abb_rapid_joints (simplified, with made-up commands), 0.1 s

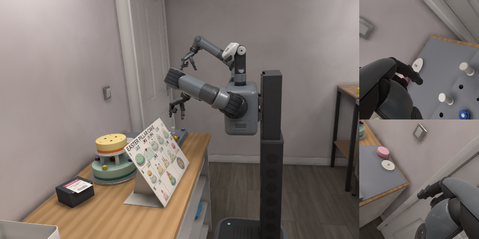R joints 120 112 -86 83 119 -92 -22, 461 -529 436, -1 0 -100, 90 43 -1, 71, tips 17 -13 122, 29 104 124, 6 43 75, -13 40 66. L joints 116 31 -94 120 67 -81 101, 463 -119 191, 13 20 -97, -97 23 -9, 52, tips 17 1 124, 27 -90 126, 6 -44 75, -13 -40 67. Torso joints 620. Base. Camera -22 1496 671, 26 -92 -29, -96 -25 -8
T_ROB_R: MoveAbsJ [119.5,111.5,-86.3,83.0,119.4,-91.5,-22.0], v10, fine, tool0;
T_ROB_R: g_MoveTo 70.6;
T_ROB_R: Set_thumb [16.8,-13.5,121.5];
T_ROB_R: Set_index [28.8,103.9,124.2];
T_ROB_R: Set_middle [5.6,43.3,74.7];
T_ROB_R: Set_ring [-13.1,40.4,66.3];
T_ROB_L: MoveAbsJ [115.9,31.4,-94.1,120.1,66.8,-81.0,100.7], v10, fine, tool0;
T_ROB_L: g_MoveTo 51.7;
T_ROB_L: Set_thumb [16.9,1.3,124.1];
T_ROB_L: Set_index [27.5,-90.2,125.8];
T_ROB_L: Set_middle [5.6,-43.5,74.9];
T_ROB_L: Set_ring [-13.1,-40.3,66.6];
Set_torso [620.2];
Set_base [0.0,0.0,0.0];

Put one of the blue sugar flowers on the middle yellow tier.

T_ROB_R: MoveAbsJ [119.7,111.2,-86.0,82.4,119.3,-92.0,-22.0], v30, fine, tool0;
T_ROB_R: g_MoveTo 70.1;
T_ROB_R: Set_thumb [16.5,-12.7,122.0];
T_ROB_R: Set_index [29.4,104.8,124.2];
T_ROB_R: Set_middle [5.6,43.3,74.8];
T_ROB_R: Set_ring [-13.2,40.4,65.9];
T_ROB_L: MoveAbsJ [115.3,31.3,-98.4,121.9,60.6,-76.0,96.4], v200, fine, tool0;
T_ROB_L: g_MoveTo 41.4;
T_ROB_L: Set_thumb [16.8,-8.3,124.0];
T_ROB_L: Set_index [26.5,-83.5,125.4];
T_ROB_L: Set_middle [5.6,-43.3,74.2];
T_ROB_L: Set_ring [-13.4,-41.0,65.9];
Set_torso [617.0];
